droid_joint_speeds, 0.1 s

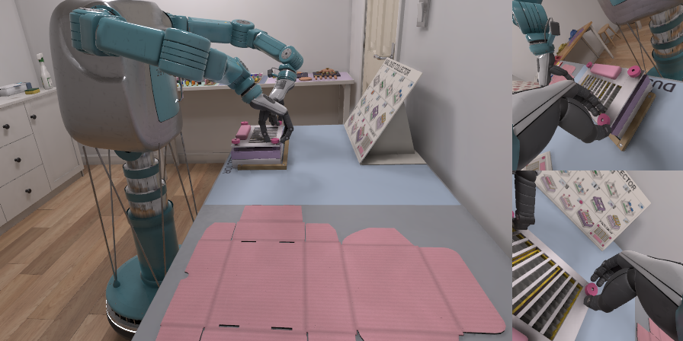R joints 87 32 -104 114 36 -76 93, 489 -98 93, 0 -1 -100, 100 1 0, 29, tips 15 24 125, 24 68 125, 6 68 125. L joints 90 31 -103 78 125 -59 -78, 485 99 94, 0 1 -100, 34 94 1, 28, tips 15 -25 124, 23 -69 125, 6 -68 125. Torso joints 300. Base. Camera 564 -1113 418, -13 91 -39, 99 11 -6

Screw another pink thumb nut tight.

[0.26, 0.34, -0.23, -0.11, 0.46, 1.35, -1.63, 0.69, 0.000, 0.000, 0.000, -0.001, 0.010, 0.000, 0.000, 0.000, 0.000, 0.51, 0.26, -0.73, 0.81, -0.58, 1.30, 1.93, 0.70, 0.000, 0.000, 0.000, 0.000, 0.000, 0.000, 0.000, 0.000, 0.000, -0.009, 0.000, 0.000, 0.00]
